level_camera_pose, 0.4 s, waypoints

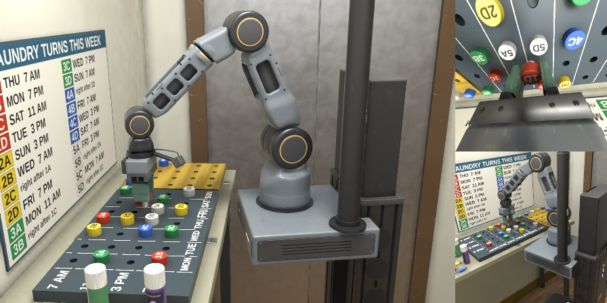R -220 444 1089, 0 100 1, -9 1 -100, 32. Base. Camera 540, 0 29 96, 100 2 0
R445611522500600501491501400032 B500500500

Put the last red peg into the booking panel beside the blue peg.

R447613488500600500491500400000
